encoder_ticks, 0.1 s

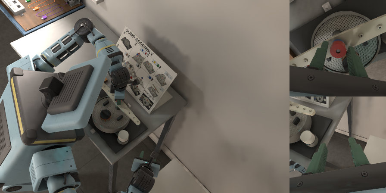R joints 102 88 -53 123 -63 59 -22, 458 -307 1049, 44 62 -64, 82 -58 1, 43. L joints 145 21 -98 104 -68 86 62, 443 43 996, 1 0 -100, -34 -94 -1, 38. Torso joints 355. Base. Camera 143 -669 2271, 29 45 -84, 92 -37 12
3211,3054,1448,3446,1330,2716,1800,43,3701,2283,936,3237,1272,3024,2751,38,355,0,0,2048

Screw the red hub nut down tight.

3212,3054,1448,3447,1330,2716,1800,43,3701,2284,936,3239,1270,3024,2751,23,355,0,0,2048
